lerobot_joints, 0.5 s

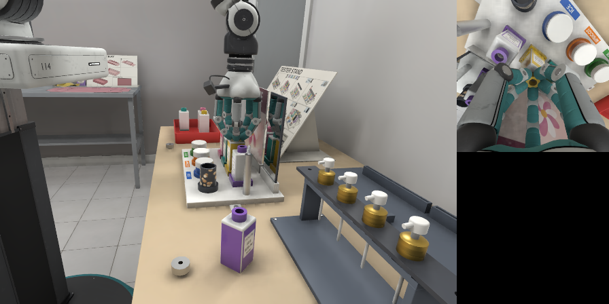R joints -6 34 111 0 34 -83, 550 56 117, 0 0 -100, 2 100 0, 16, tips 0 -16 146, 16 -5 146, 9 12 146, -9 13 146, -15 -5 146. Torso joints 764. Base. Camera 568 -597 299, -5 94 -33, 100 7 3
{"j1.pos": -6.4, "j2.pos": 34.3, "j3.pos": 111.4, "j4.pos": 0.1, "j5.pos": 34.4, "j6.pos": -82.8, "grip.pos": 10, "thumb_x.pos": 0.0, "thumb_y.pos": -16.1, "thumb_z.pos": 145.7, "index_x.pos": 15.8, "index_y.pos": -5.4, "index_z.pos": 146.0, "middle_x.pos": 9.1, "middle_y.pos": 12.5, "middle_z.pos": 146.1, "ring_x.pos": -9.2, "ring_y.pos": 12.9, "ring_z.pos": 146.1, "little_x.pos": -14.8, "little_y.pos": -4.9, "little_z.pos": 145.8, "t1.pos": 764.4, "forward.pos": 0.0, "left.pos": 0.0, "turn_left.pos": 0.0}

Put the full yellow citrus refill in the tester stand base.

{"j1.pos": -6.4, "j2.pos": 35.7, "j3.pos": 111.1, "j4.pos": 0.1, "j5.pos": 33.1, "j6.pos": -82.9, "grip.pos": 1, "thumb_x.pos": 0.0, "thumb_y.pos": -6.7, "thumb_z.pos": 140.7, "index_x.pos": 1.3, "index_y.pos": -0.5, "index_z.pos": 138.0, "middle_x.pos": 0.1, "middle_y.pos": 0.6, "middle_z.pos": 137.3, "ring_x.pos": 1.4, "ring_y.pos": 3.4, "ring_z.pos": 138.9, "little_x.pos": -0.9, "little_y.pos": -2.7, "little_z.pos": 137.9, "t1.pos": 764.5, "forward.pos": -0.1, "left.pos": 0.0, "turn_left.pos": 0.0}
